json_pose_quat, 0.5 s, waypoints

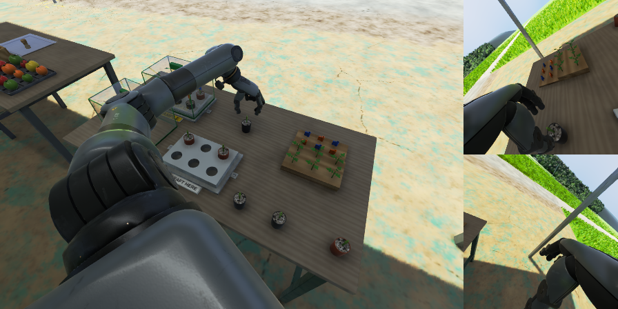R 513 -304 1319, 0 0 -100, 100 0 0, 96, tips 17 -13 122, 29 106 123, 6 107 125, -18 107 121. L 551 532 932, 0 -1 -100, -79 61 0, 52, tips 17 -12 124, 27 -81 125, 6 -81 125, -13 -40 66. Base. Head 52 50. Camera 98 60 1445, 40 50 -77, 78 -62 0
{"right": {"position": [0.513, -0.304, 1.319], "rotation": [0.000, -0.707, -0.707, 0.000], "gripper": 0.096, "thumb": [0.017, -0.013, 0.122], "index": [0.029, 0.106, 0.123], "middle": [0.006, 0.107, 0.125], "ring": [-0.018, 0.107, 0.121]}, "left": {"position": [0.551, 0.532, 0.932], "rotation": [0.003, 0.442, -0.897, 0.001], "gripper": 0.052, "thumb": [0.017, -0.012, 0.124], "index": [0.027, -0.081, 0.125], "middle": [0.006, -0.081, 0.125], "ring": [-0.013, -0.040, 0.066]}, "base": [0.000, 0.000, 0.000], "head": [0.899, 0.873]}

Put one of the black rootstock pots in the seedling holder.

{"right": {"position": [0.514, -0.304, 1.319]}, "left": {"position": [0.554, 0.536, 0.863], "gripper": 0.053}}
